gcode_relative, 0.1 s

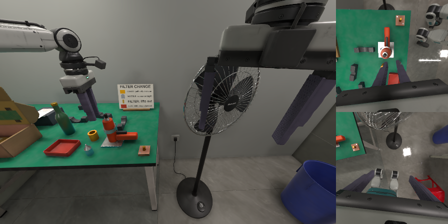R 369 -49 278, 0 0 -100, 0 -100 0, 128. L 430 441 176, 0 0 -100, -87 -50 0, 30. Base. Camera 155 29 421, 82 27 -51, 32 -95 0

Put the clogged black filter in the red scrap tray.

T2 G91 G1 X10.6 Y-6.0 Z-1.7
